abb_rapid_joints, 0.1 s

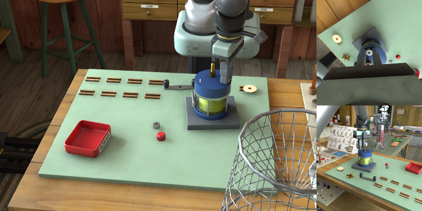R joints 17 36 40 84 -24 69 -43, 599 95 156, 0 0 -100, 93 -35 0, 19. Torso joints 436. Base. Camera 1685 81 855, -79 -13 -59, -14 99 -3
MoveAbsJ [16.9,35.6,40.1,84.5,-23.7,68.7,-42.5], vmax, fine, tool0;
g_MoveTo 18.9;
Set_torso [435.8];
Set_base [0.0,0.0,0.0];

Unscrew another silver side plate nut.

MoveAbsJ [20.5,37.7,46.6,84.4,-28.2,70.1,-65.5], vmax, fine, tool0;
g_MoveTo 0.2;
